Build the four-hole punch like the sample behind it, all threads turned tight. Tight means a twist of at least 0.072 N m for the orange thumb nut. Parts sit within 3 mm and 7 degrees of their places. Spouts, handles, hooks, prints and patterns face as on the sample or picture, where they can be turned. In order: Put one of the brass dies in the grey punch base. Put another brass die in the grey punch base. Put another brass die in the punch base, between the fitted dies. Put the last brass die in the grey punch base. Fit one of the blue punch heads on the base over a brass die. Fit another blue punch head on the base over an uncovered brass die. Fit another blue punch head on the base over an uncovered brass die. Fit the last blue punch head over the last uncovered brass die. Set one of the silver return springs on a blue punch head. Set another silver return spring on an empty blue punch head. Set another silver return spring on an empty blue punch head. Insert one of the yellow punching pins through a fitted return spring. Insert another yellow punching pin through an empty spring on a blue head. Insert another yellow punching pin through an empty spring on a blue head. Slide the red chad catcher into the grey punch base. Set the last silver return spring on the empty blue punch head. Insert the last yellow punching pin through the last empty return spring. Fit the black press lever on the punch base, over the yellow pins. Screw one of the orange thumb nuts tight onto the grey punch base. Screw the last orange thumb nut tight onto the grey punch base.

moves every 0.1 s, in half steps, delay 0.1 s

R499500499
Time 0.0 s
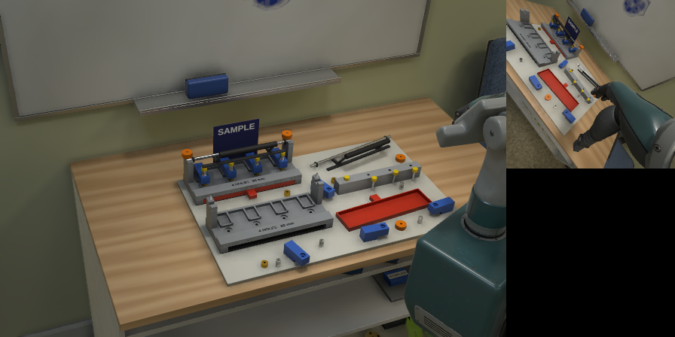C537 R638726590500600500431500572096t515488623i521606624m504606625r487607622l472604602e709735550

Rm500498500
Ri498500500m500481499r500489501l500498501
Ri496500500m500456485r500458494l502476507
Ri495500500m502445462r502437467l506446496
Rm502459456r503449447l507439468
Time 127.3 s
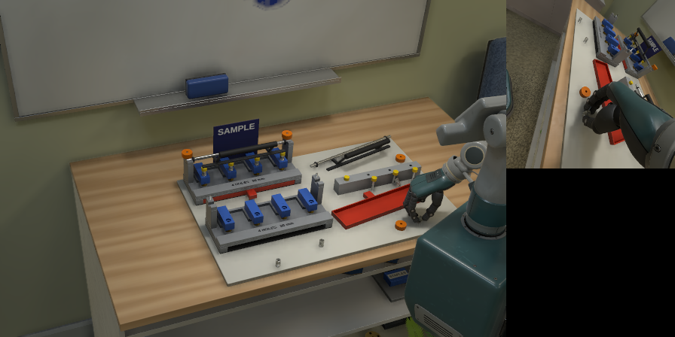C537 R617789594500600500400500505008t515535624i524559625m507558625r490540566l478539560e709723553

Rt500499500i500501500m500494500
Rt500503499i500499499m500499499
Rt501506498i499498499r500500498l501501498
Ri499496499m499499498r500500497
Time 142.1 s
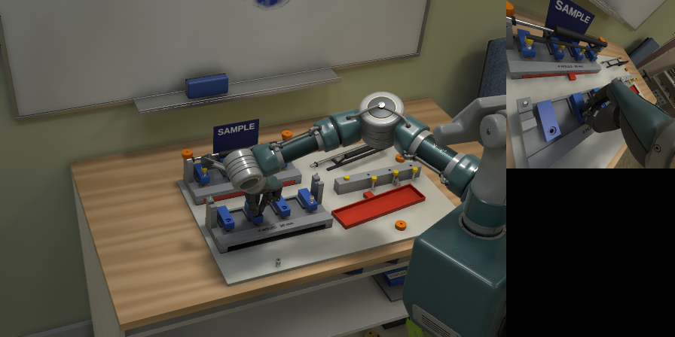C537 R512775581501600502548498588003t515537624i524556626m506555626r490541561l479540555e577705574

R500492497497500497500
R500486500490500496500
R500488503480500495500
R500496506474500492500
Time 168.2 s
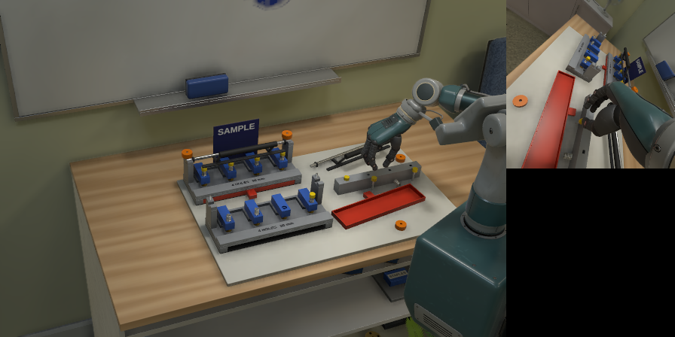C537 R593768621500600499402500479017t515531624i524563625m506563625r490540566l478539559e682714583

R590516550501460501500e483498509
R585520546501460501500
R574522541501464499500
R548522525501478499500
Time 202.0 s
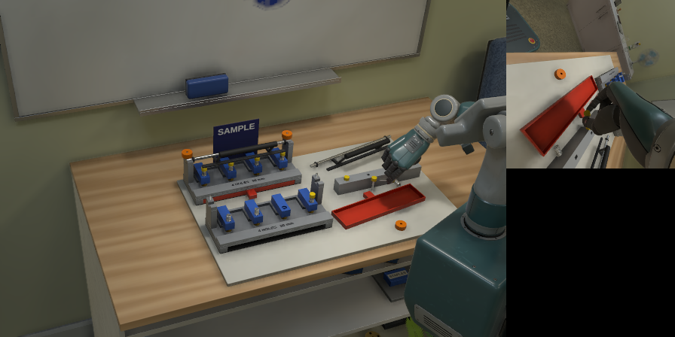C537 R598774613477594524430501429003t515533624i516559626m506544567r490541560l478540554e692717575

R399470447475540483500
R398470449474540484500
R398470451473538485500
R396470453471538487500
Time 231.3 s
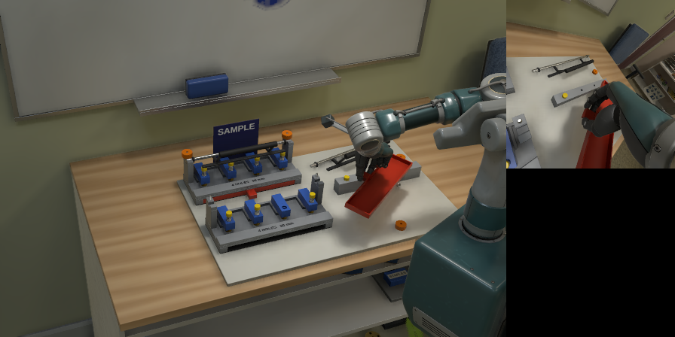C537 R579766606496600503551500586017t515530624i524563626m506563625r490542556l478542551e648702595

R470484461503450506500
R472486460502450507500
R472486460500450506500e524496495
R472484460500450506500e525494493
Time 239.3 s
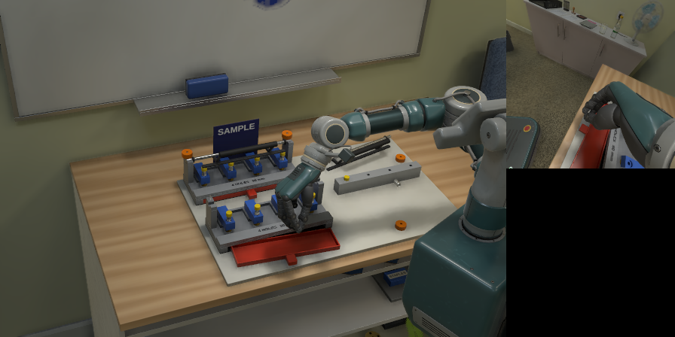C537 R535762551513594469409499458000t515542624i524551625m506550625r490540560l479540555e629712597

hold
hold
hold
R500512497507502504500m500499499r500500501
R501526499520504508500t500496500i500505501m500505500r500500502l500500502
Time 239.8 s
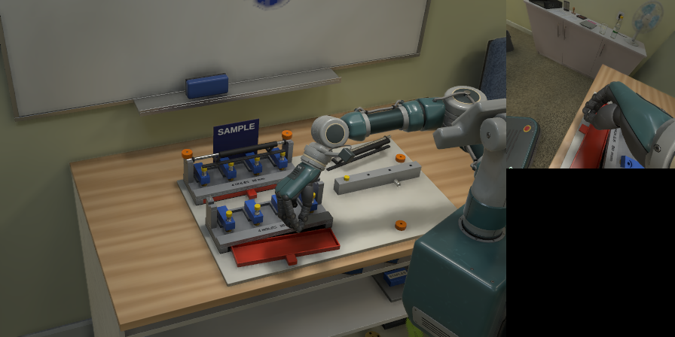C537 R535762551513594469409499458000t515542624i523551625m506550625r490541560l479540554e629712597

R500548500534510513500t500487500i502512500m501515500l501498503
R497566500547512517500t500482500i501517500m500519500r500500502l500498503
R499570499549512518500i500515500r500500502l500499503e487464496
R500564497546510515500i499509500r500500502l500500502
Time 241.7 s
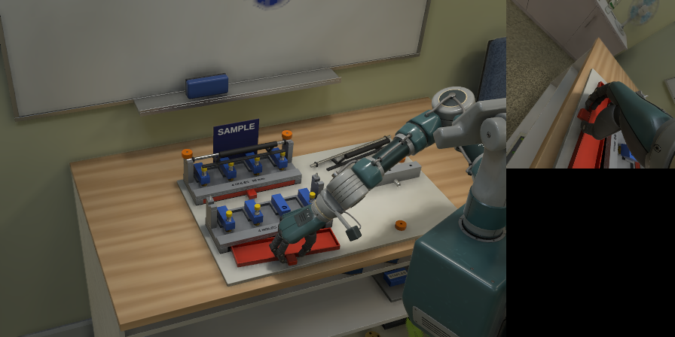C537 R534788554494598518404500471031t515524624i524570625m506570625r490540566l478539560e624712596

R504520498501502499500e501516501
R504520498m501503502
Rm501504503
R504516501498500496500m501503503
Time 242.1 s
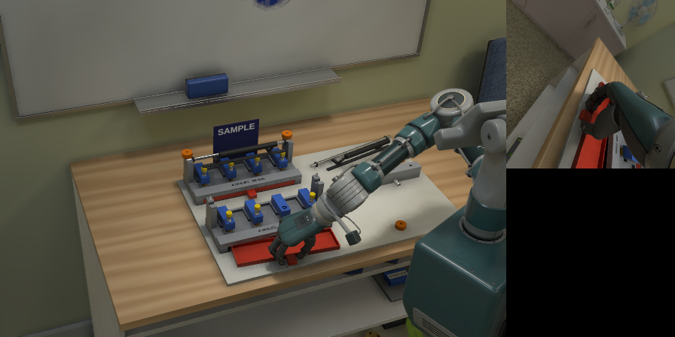C537 R533789553492598520404498471030t515524624i524570625m506568623r490540566l478539560e623714596

hold
Rm500499500
hold
hold
R501504501496502496500i500500501
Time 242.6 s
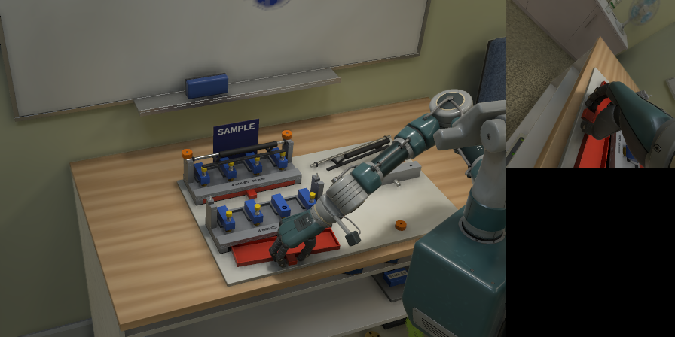C537 R534790553493598518404499471032t515524624i524570625m507571626r490540566l478539560e623714596

R500502503493502496500
R499502504
R500502503500500497500
Ri500501500
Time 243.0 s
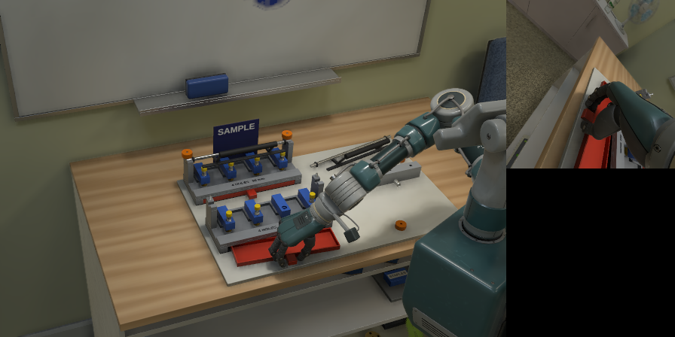C537 R534790554495599515404499472031t515524624i524569626m507570626r490540566l478539560e624714596

hold
hold
Rt500505500i500495500m500494500
hold
Ri499494500m500494500
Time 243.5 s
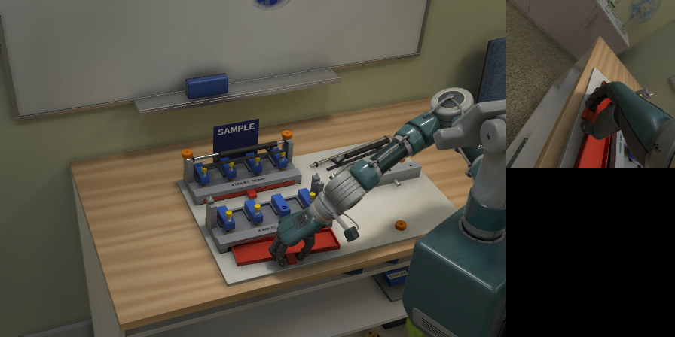C537 R534790554495599515404500471030t515524624i524570626m507569626r490540566l478539560e624713596

Rt500504500i499493499m500494499
Rt500504500i499492499m500494499
Rt500499500i500493499m500499499
Ri500494500
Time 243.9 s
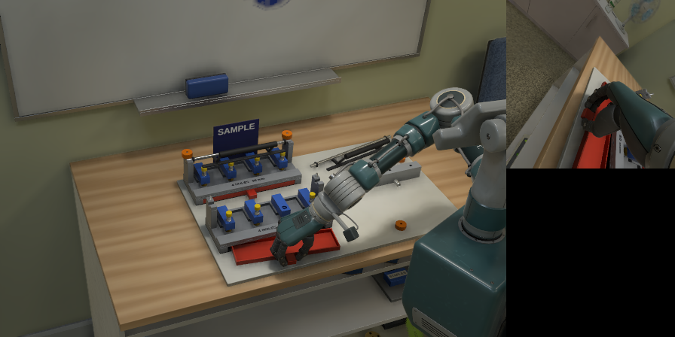C537 R533790554495599515404500472020t515529625i524565626m507563626r490540566l478539560e624713596

Rt500504499i500498499m499497499
Rt501512497i499496498m499494498r500501498l501501498
Rt501518495i498493497m499492497r500500497
Rt502519495i498492498m500491497r500500497l501500497
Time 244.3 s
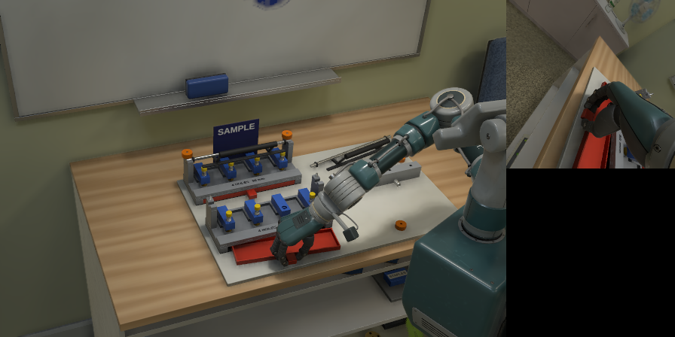C537 R533790554495599515404500472019t515529624i524563625m506562625r490540565l479539559e624713596

Rt502517495i499492498r500500497l501500497
Rr500500497
Rm499491496r500500497l500500498
Rt501517495r500500497l500500498
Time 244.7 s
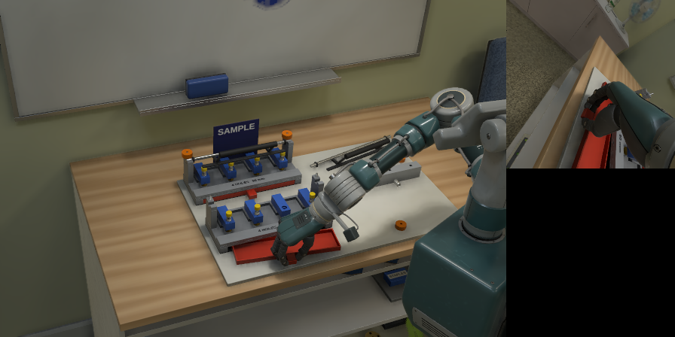C537 R534790554495599515404500472017t515530624i524563625m507562625r490540561l479539556e624713596

R499500499499498499500
R493496502494492497500r500501497l500501498
R489492503493488499500
R489492500494490500500
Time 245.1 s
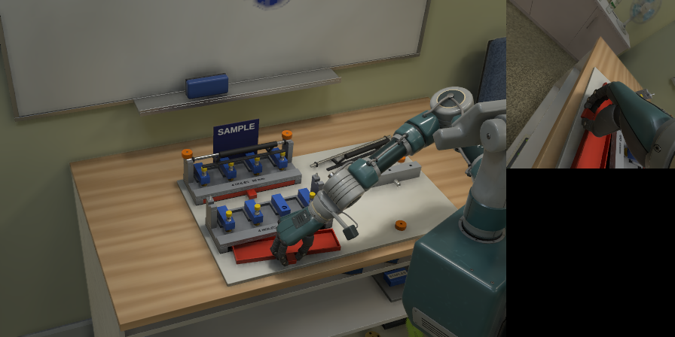C537 R533790554496599513405500469017t515530624i524563625m506561625r490540558l479540553e623712596

R496494499496492499500r499501499l500501498
R500496500499494499500
R499498504500494500500
R502500507500494500500r500502499
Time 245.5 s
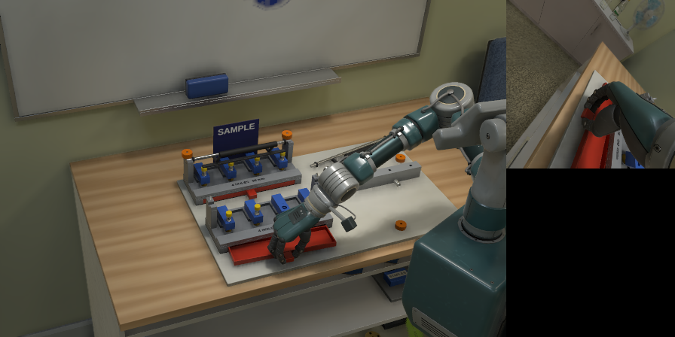C537 R532789555496599509407500463017t515530624i524563625m506561625r490541557l478541551e623710596

R502500510500494500500
R502500513e501490499
R499500510500498500500
hold
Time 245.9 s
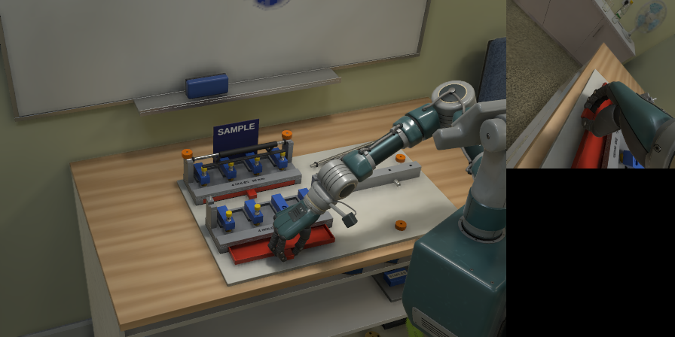C537 R532789557496599509408500460017t515530624i524563625m506562625r490543556l478541551e623708596

hold
hold
hold
R499498507
R494500519501498501500
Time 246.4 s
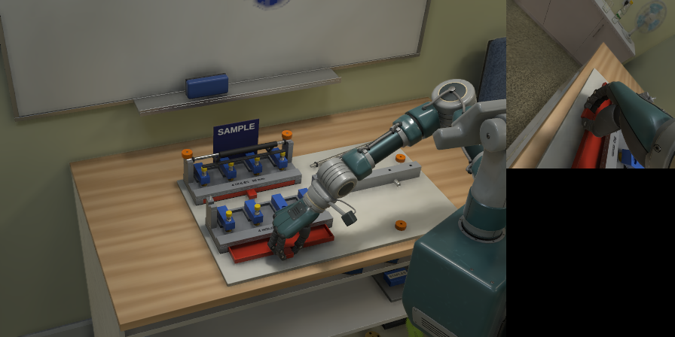C537 R532789558495599509409500459017t515530624i524563625m506562625r490543556l478541551e623707596

R488500530
R486500536
R486500536501500499500
R488500530
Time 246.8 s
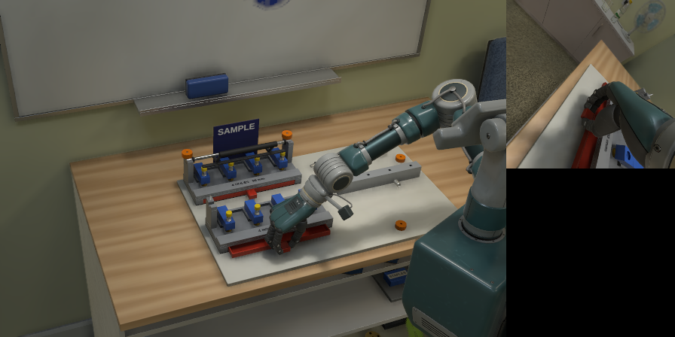C537 R530789563495599509409499459017t515530624i524563625m506562625r490543556l478541551e624708596

R492500520t500517495
R495500512501500501500
hold
R499498499
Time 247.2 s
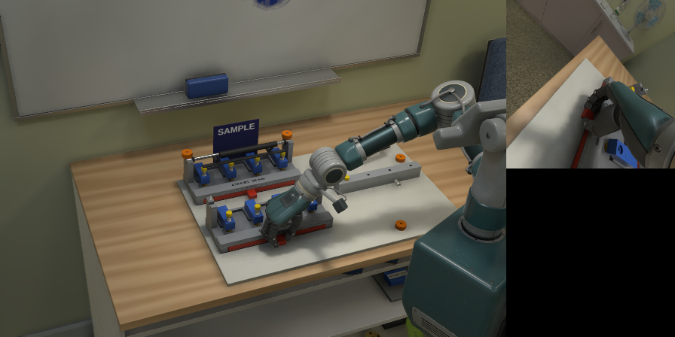C537 R528789570495599510409500458017t515530624i524563625m506562625r490543556l478541551e623709596

Rt500515496l500501500
Rt499511497i499495499m500493498
Rt500513496i499494498m500493497
Rt500515496i499493498m500492497
Rt500512496i499494498m500493497
Rt500504499i500498499m500498499
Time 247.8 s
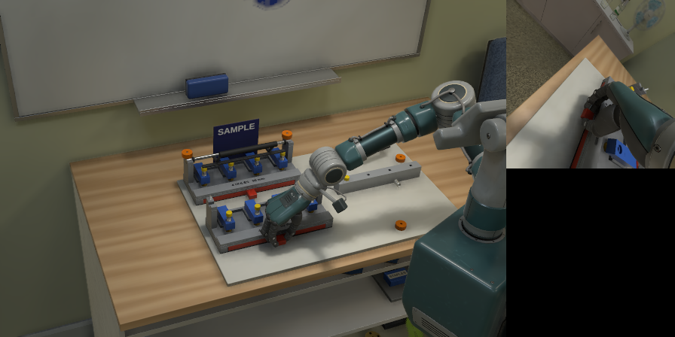C537 R527789570495599510409500458018t515529624i524563625m507562625r490543556l478542551e623709596

R500498497t500499500i500501500m500501500
Rt500499500i500502500m499502500
R500496497t499498500i500502500m499502500
R500486497t499498500i500503500m500502500
R500476497t500496500i500505500m500506500r500499501l500499501e506488500
R501472499t500498500i500504500m500506500r500500503l501498504e504482498
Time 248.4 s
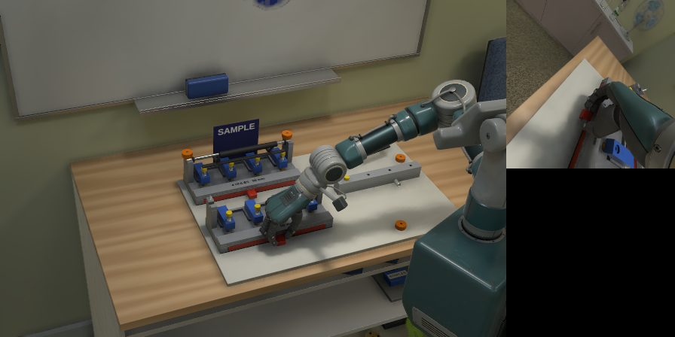C537 R527787570495599510409500458024t515526624i524566625m506565625r490543556l478542551e624708596

R501474499m500506500r500499505l500499503
R500484497r500497505l501498506
Rm500501500r500498505l500500503
Rm500498500r500499504l500500503
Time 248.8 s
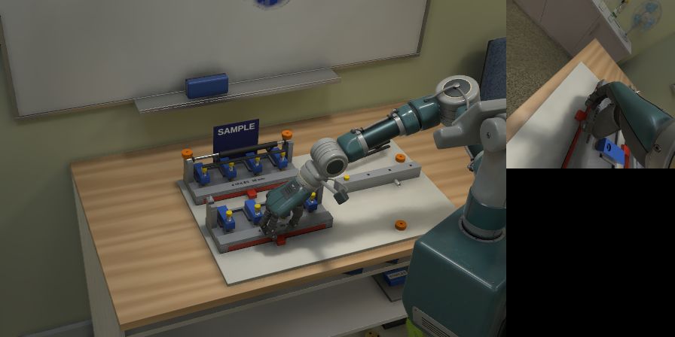C537 R527783570495599510409500458031t515525624i524569625m506571625r490541561l478540556e625705596

Rr500501503l500500502
Rr500500502
Rr500500502
Rt500499500i500502500m500499500
Rt499491501i498511502m499491494
Rt500478502i497524502m499478477
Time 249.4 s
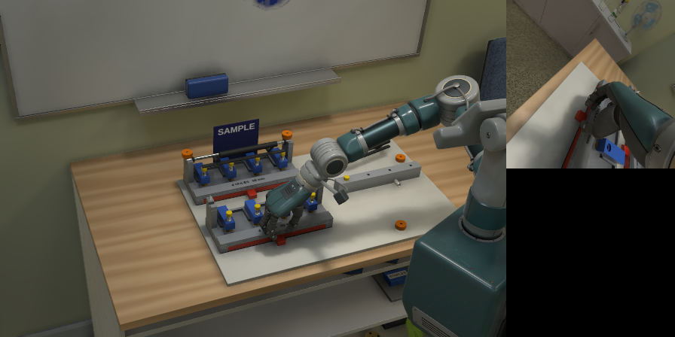C537 R527783570495599510409500458030t515525624i524570625m506569625r490540566l478540559e624705596

Rt500469499i495530499m499477462l501500501
Rt501472497i495524496m502486462
Ri494513497m502496476
Rm500498490
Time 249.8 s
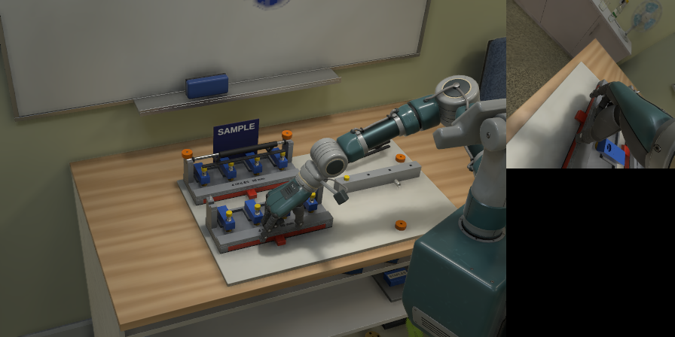C537 R527783570495599510409500458062t515495625i519600626m506544588r490541566l479540559e624705596

Rm500499494
Ri499501500l500499500
Rm500501497
hold
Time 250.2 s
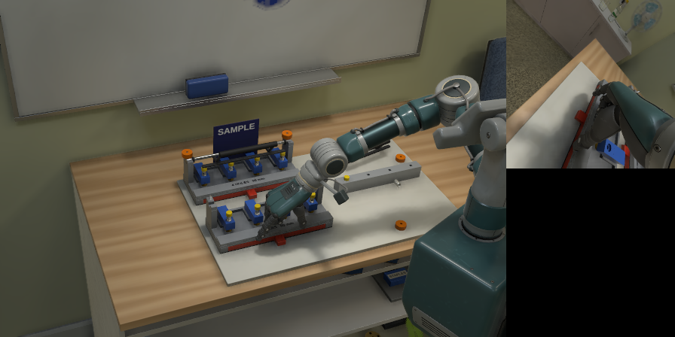C537 R527783570495599510409500458072t515488623i515606624m506543576r490541566l479539559e624705596

hold
R511490502t500510502i500495502
R527484509504500501500t500516502i500489502
R555482521510500504500t500515501i500489502
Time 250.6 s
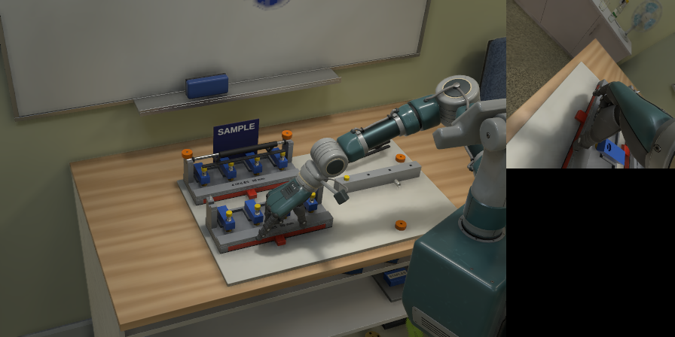C537 R528783570495599510409500458072t516488623i515606624m506544575r490541566l479539559e626705596

R579488532512502505500t499510500i500488500
R595492539513502507500t499509499i500490499e609500495
R599498540514500505500t500512500i500490500e613506487
R595498542516500506500t500512500i500489500e617514480
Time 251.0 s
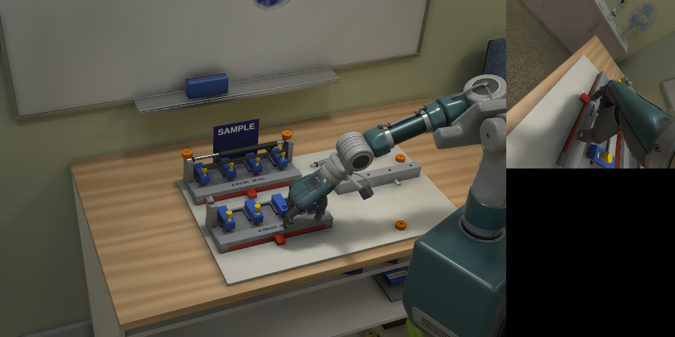C537 R543780577491598518409499459045t515506625i515589625m506544575r490541566l479539559e644704596

R595500545516500506500t500511500i500487500e615524470
R594502549516500504500t500509500i500488500e616538463
R591500552516500504500t500508500i500488500e614544453
R591500555514502505500t500509500i500493500e608538445
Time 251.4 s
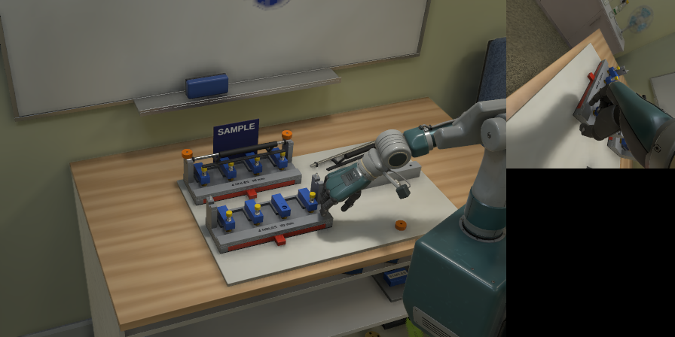C537 R563779587486595529409499459024t515520625i515574625m506544575r490541566l479539559e669709590

R588498558516502506500t500503500i500494500
R584498562517500505500t500504500i500496500
R580500566516500504500t500503499i500495499m500500499r500500499
R576500571514500505500t500502500i500498500m500500499r500499500
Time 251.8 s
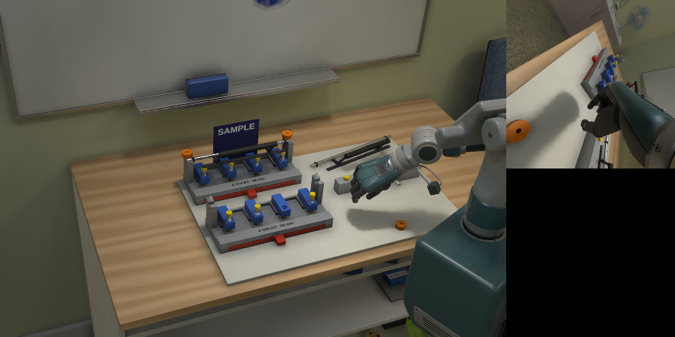C537 R580779599483591538408499460014t515527625i515567626m506544575r490541566l479539559e689717577

R574500574516500506500t500501500m500499500
R571500577516500506500m500500501
R569504575514502505500e526520466
R565512571514502505500r500501500
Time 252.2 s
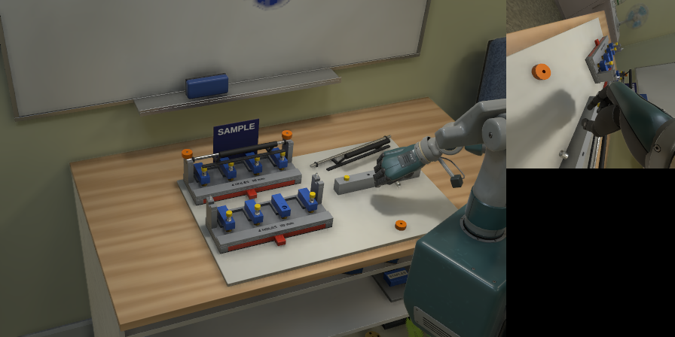C537 R598779617478584549408499460010t515529625i515564626m506543574r490540566l479539559e699721567

R556522560514500505500
R537528537
R516524515506500500500
R503516503
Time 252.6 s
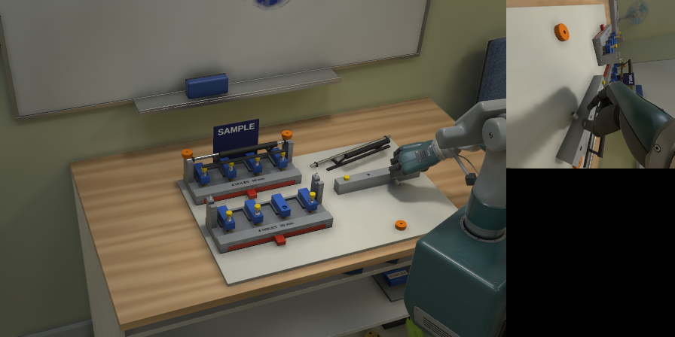C537 R610783630475579556408499461010t515529625i515564626m506544575r490540566l479539559e702724564

R499508499
hold
hold
hold
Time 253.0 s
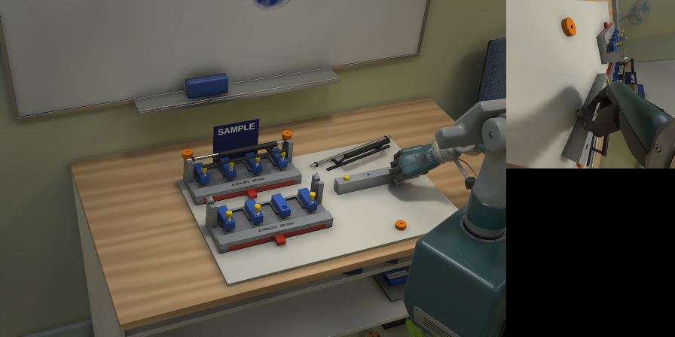C537 R610786631476579557408500461010t515529625i515564626m506544575r490540566l479539559e702723564

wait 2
R500504497500504500500
R497512497500506500500
R498516496e495490509
R500516497500502500500
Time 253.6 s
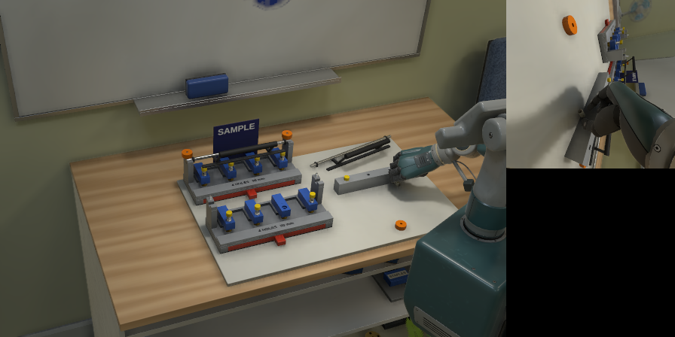C537 R610788631477579557407500463010t515529625i515564626m506544575r490540566l479539559e701723565

R501516499
R500512497
hold
R498504496
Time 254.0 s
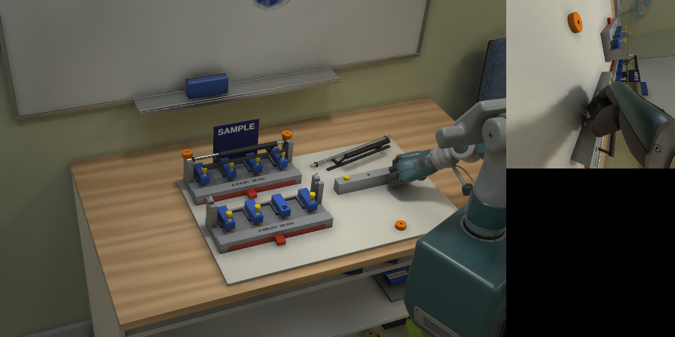C537 R610790631477579558407500464010t515529625i515564626m506544575r490540566l479539559e700722566

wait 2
Ri500501500
Rt501501500
hold
R500502497499500499500
Ri500501500
hold
Rt501501499
R498500496
R498498496
hold
Rt500502500i500498500m500500499
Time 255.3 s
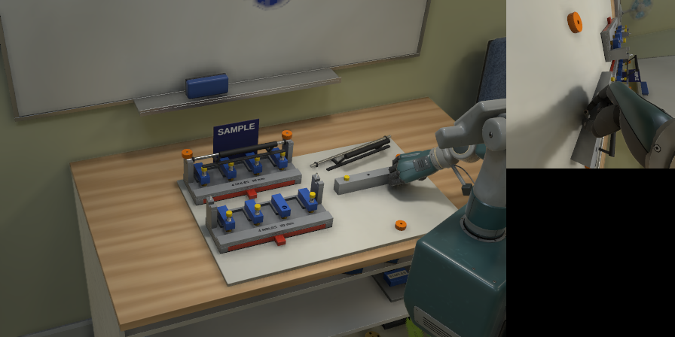C537 R610791631478579557407500464009t515530624i515564625m506544575r490540566l479539559e700722566

Rt500506499i501493498m500500497r500500497l500501498
Rt500504499i501495498l501500497
Rt500497501i500502501m500500501r500500501l500500501
Ri499505502m500500502r500500502l500500502
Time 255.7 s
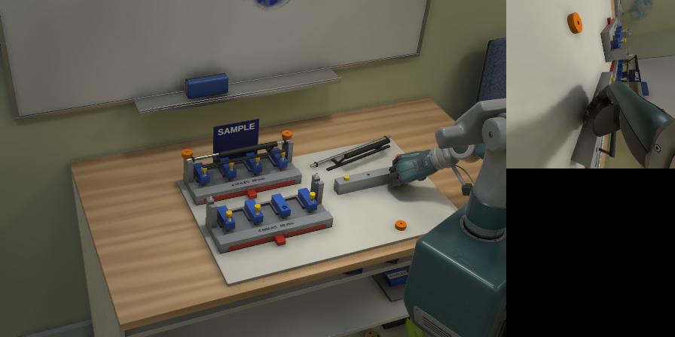C537 R610791631478579557407500464002t515534623i516559624m506544572r490540564l479539557e700722566

Rt500498501i499503501
Rt500504500i500497500
Rt500505500
Rt500505500
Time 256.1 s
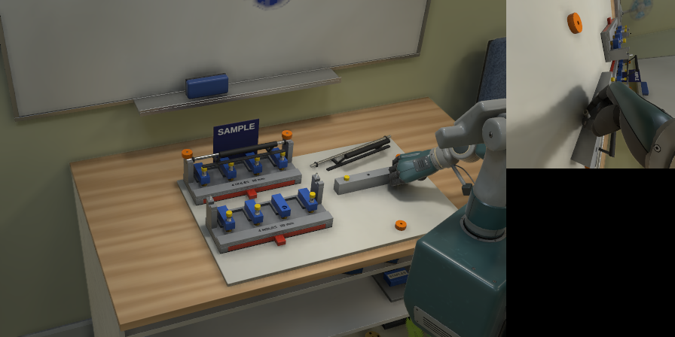C537 R610791631478579557407500464007t515531624i515562625m506544574r490540566l479539560e700722566

Rt500504500i501495500
Rt500504500
Rt499500500i500497500
Rt500503499i500496498m500500499r500500499l500500499
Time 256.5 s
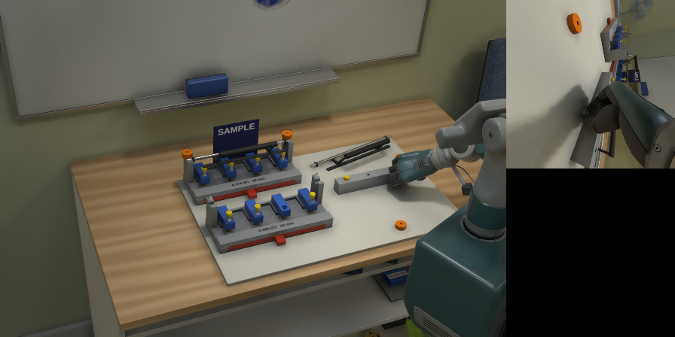C537 R610790631478579557407500464000t515536625i516559626m506544574r490540566l479539560e700722566

Rm500500497r500500497l500500498
Rt501506498i501494498l501500497
Rt501505499m500500497r500500497
Rm500500497r500500497l500501498
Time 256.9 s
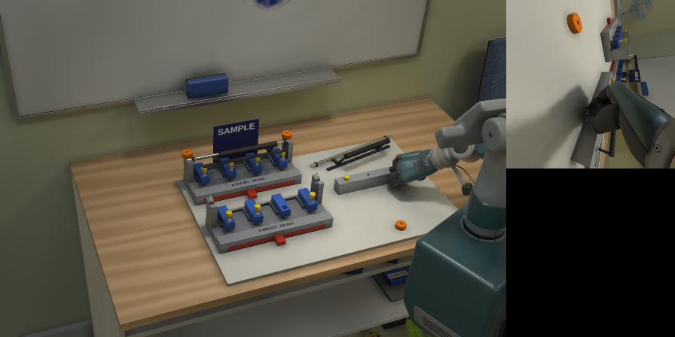C537 R610790631478579557407500464000t515537624i516559625m507544572r490540563l479539557e700722566

Rm500500497
R500496497r500501498l500501499
R500482497
R498462496
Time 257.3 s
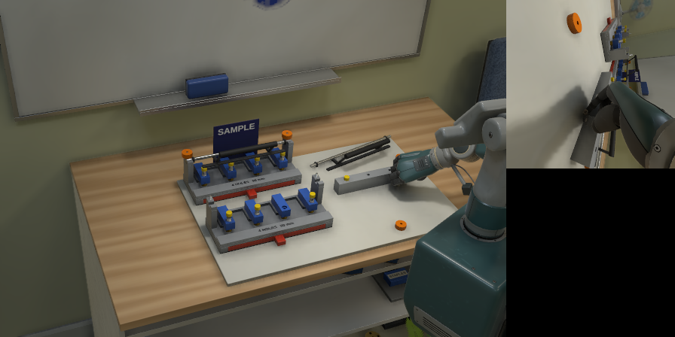C537 R610790631478579557407500464000t515536624i516558625m507544569r490541561l478540556e700722566

R494430495499502499500
R488404492496506499500
R477392487491510497500
R463396482484516496500
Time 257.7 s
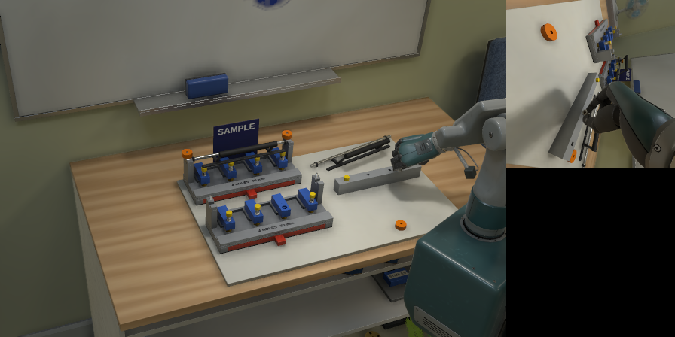C537 R608774630480580556406500466000t515536625i516558625m507544569r490541561l479540555e702722564

R441414472474524492500
R421438465464534491500
R408466458459540494500
R406490457457542496500
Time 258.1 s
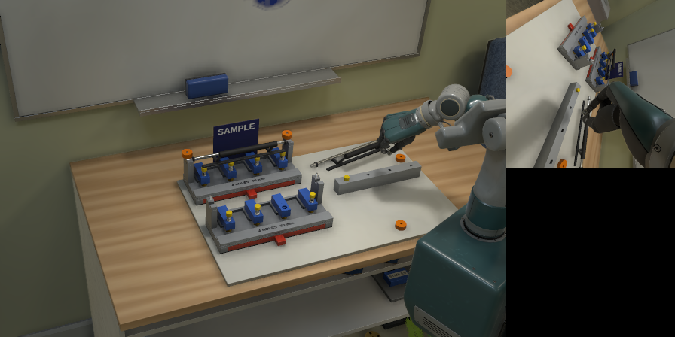C537 R595759624494591541401500485000t515536625i516558625m507544569r490541561l479540555e696718571

R408500455456542500500
R409502454456542503500
R412504454458542507500e434478539
R412504454458542510500
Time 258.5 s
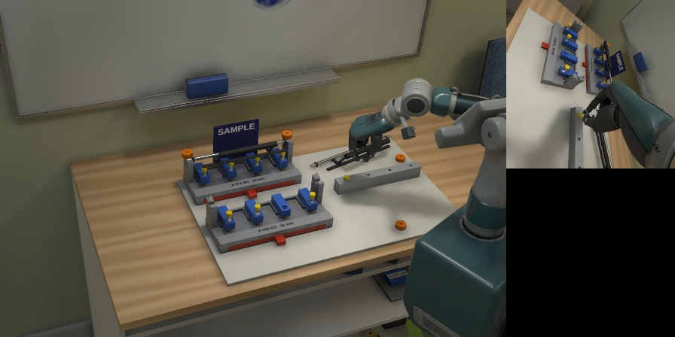C537 R576759614502600510401500516000t515536625i516558625m507544569r490541561l479540555e680713584

R413504455458542516500
R413506455458542519500
R415506456460542520500
R416506455463542523500
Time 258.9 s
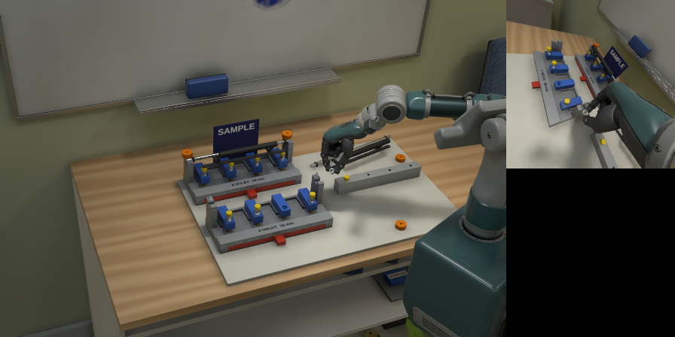C537 R557760604490597480411500545000t515536625i516558625m507544569r490541561l479540555e667710590

R416510452464542527500e462506514
R419516452466540528500e458508513
R426534456471536525500e458522513
R439550463477532522500
